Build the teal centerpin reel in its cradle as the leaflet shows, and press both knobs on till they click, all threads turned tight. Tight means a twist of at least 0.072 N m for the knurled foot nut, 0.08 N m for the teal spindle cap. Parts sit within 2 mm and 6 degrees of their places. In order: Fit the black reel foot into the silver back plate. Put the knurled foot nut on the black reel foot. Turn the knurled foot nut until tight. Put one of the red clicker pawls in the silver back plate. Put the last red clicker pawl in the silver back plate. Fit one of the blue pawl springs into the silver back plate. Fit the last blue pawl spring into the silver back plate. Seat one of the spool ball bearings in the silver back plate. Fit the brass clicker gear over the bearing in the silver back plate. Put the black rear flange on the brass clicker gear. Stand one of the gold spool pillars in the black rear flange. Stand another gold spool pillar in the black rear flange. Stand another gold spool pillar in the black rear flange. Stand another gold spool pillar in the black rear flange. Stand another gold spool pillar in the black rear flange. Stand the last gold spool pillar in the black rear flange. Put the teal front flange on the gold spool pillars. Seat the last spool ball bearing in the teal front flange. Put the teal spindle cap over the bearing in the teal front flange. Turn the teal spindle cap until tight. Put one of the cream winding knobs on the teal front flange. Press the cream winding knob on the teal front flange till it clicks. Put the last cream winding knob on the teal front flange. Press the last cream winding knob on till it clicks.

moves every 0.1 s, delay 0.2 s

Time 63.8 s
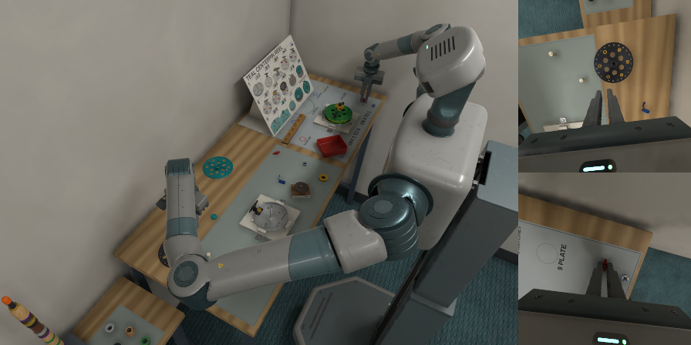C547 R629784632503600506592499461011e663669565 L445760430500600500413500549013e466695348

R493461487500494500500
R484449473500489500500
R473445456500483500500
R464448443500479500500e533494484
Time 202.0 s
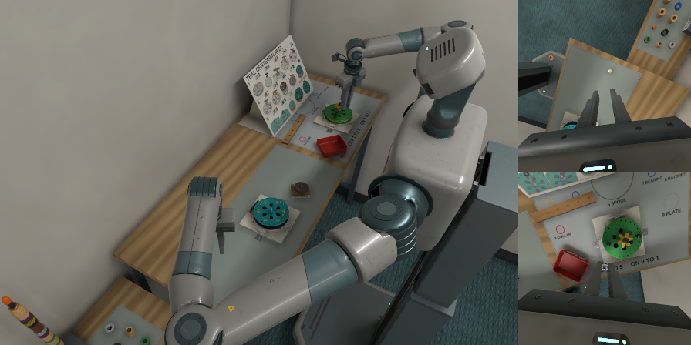C547 R590751574501600501577499564015e672664562 L468742396500600500400500499027e473678312

R443498424499468501500e421498519
R443499423499469500500e415499517
R445500422499469500500e407501511
R445501422500469500500e401503505
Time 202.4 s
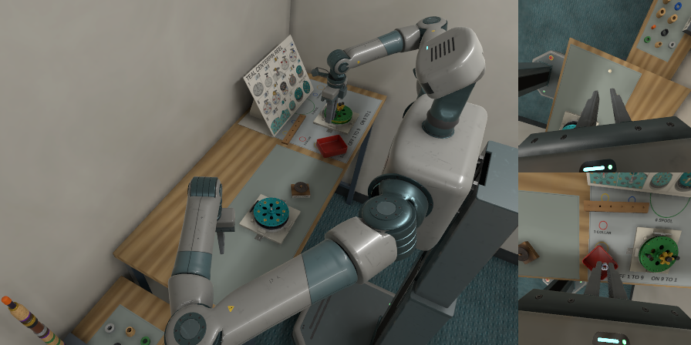C547 R570750551500600500552500586015e651664569 L468742396500600500400500499027e473678312

R447503421500469500500e397502498
R448504420499470501500
R449505419499471501500
R450506418499472501500e398510474
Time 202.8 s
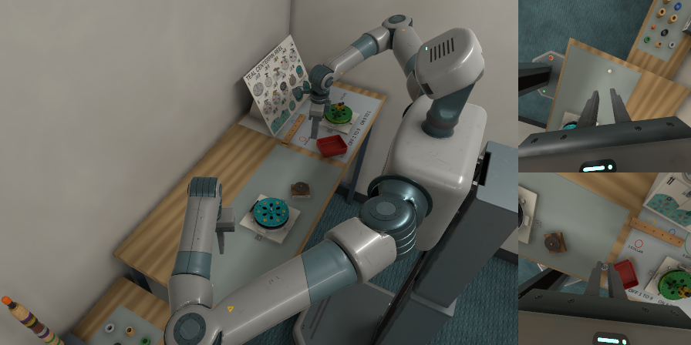C547 R553750528501600501520499598015e622664572 L468742396500600500400500499027e473678312

R451507418499473501500e398508465
R452509417499474500500
R454510417499475500500
R455511417499477501500
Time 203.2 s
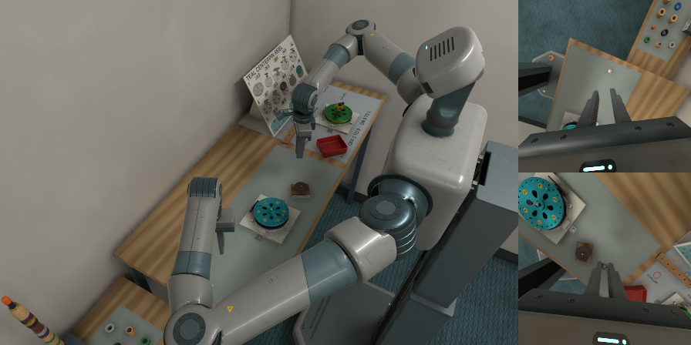C547 R536752503501600500489500599015e589666566 L468742396500600500400500499027e473677312

R457512417499479501500e419513439
R460514419500481501500
R465515424500484501500
R474517440500488501500
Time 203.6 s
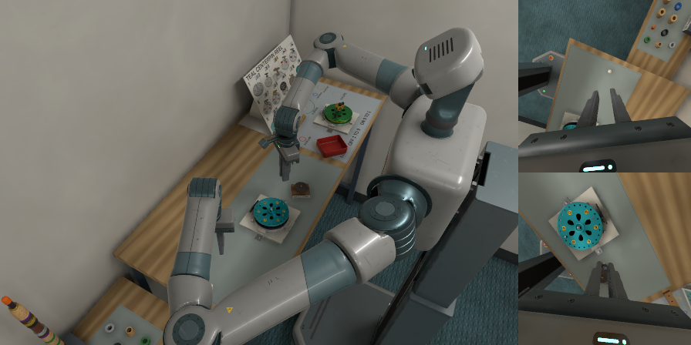C547 R521756477501600500464500593015e560670550 L468742396500600500400500499027e473678312

R483517459499492501500
R492513478
hold
hold
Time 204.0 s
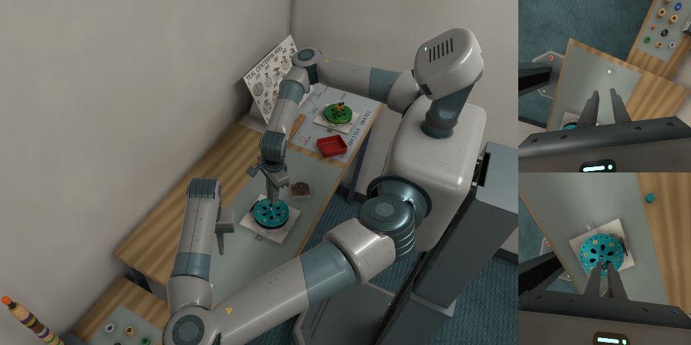C547 R511761457501600501451500587015e543674532 L468742396500600500400500499027e473678312

hold
hold
R501500500
hold
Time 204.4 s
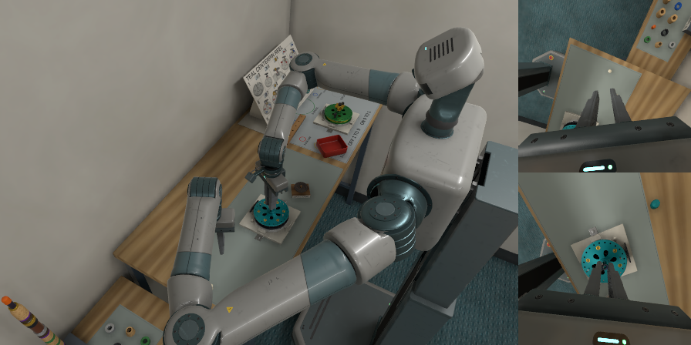C547 R510763454500600500449500586015e542676531 L468742396500600500400500499027e473678312

hold
R502500502
R503500503
hold
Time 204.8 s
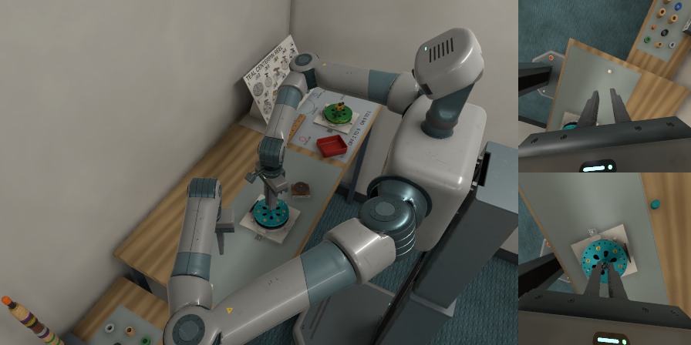C547 R510763454500600500449500586015e542676531 L468742396500600500400500499027e473678312

hold
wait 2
R503501500
R504504500
R504507500
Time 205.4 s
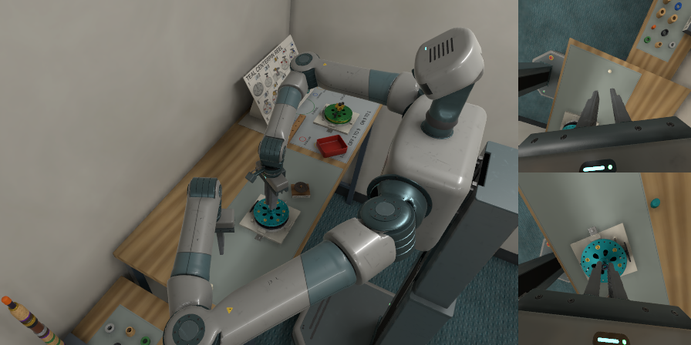C547 R510764455500600500449500586015e542676531 L468742396500600500400500499027e473678312

R503510500
R502511500
R501511500
R501508500
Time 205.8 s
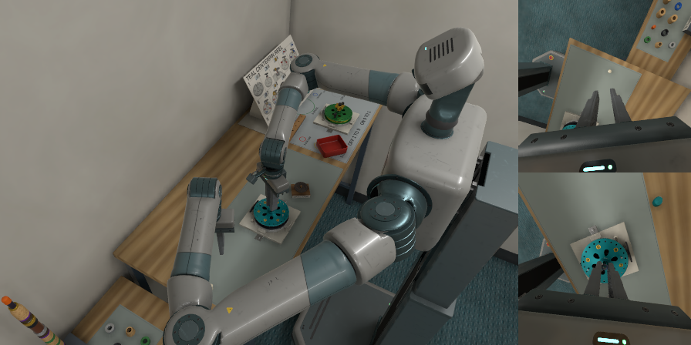C547 R511766455501600500449500586015e543678531 L468742396500600500400500499027e473678312

hold
hold
hold
hold
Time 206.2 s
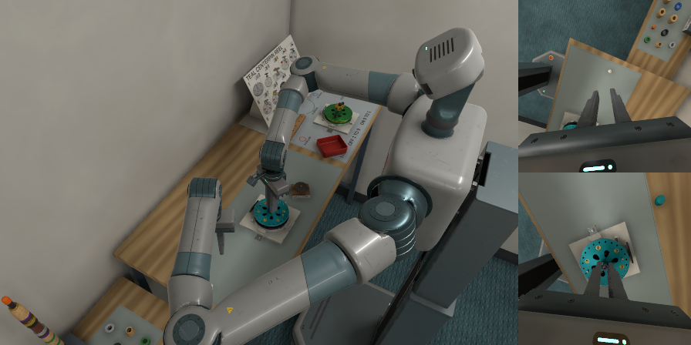C547 R511768455500600500449500586015e543679531 L468742396500600500400500499027e473678312

hold
R501502501500500500510
R501502501500500500507
hold
hold
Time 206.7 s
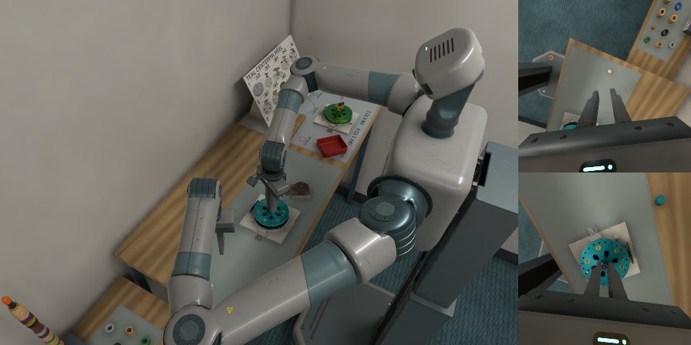C547 R511768455500600500449500586023e543680531 L468742396500600500400500499027e473678312

R502498500
R502493500
R501489500500500501500
R501489500
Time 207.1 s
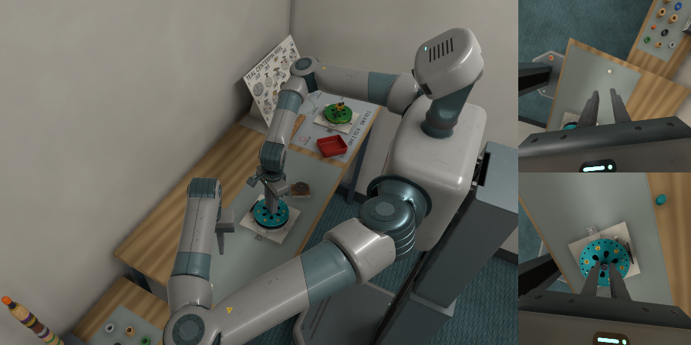C547 R511769455501600500449500586022e543680531 L468742396500600500400500499027e473678312

hold
hold
R501498500
R501499500500500500489
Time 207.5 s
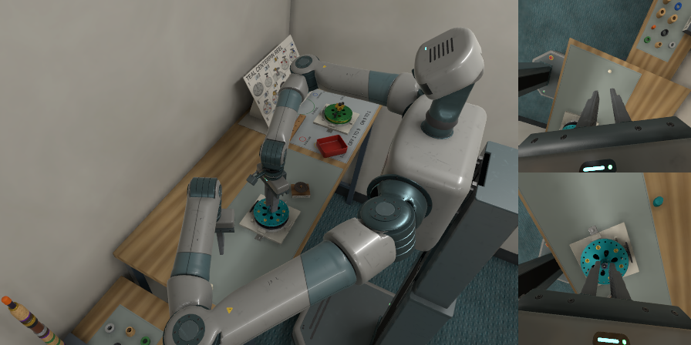C547 R511766455500600500449500586022e543679531 L468742396500600500400500499027e473678312

hold
hold
hold
hold
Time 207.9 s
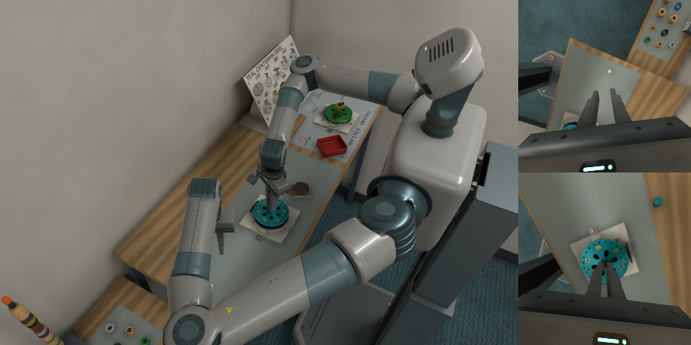C547 R511766455500600500449500586011e543678531 L468742396500600500400500499027e473678312

R501502500
R501505500
R501508500
R502511501
R502515501
R502518501
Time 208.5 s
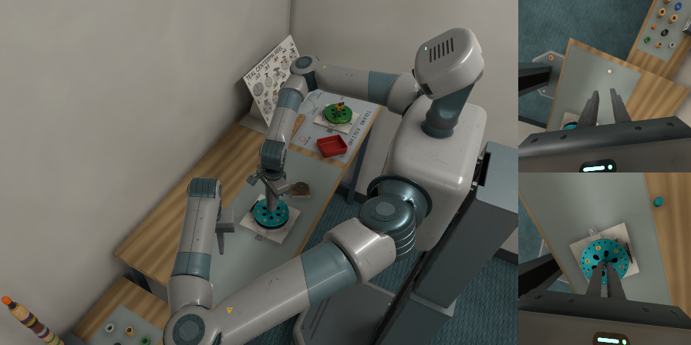C547 R511767455500600500449500586011e542679531 L468742396500600500400500499027e473678312

R502517501
hold
hold
hold
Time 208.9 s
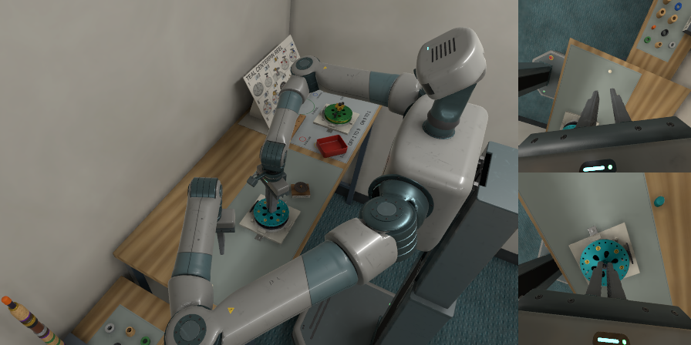C547 R511768454499600500449500586011e543680531 L468742396500600500400500499027e473678312

R502504501e499499499
R502496501500500500513
R502495501
hold
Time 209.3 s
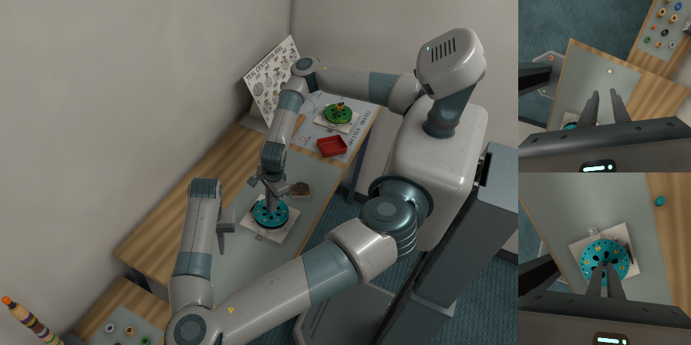C547 R511768454500600500449500586013e543680530 L468742396500600500400500499027e473678312

R502494500
R502495500
R501489500
R498483501500497500500
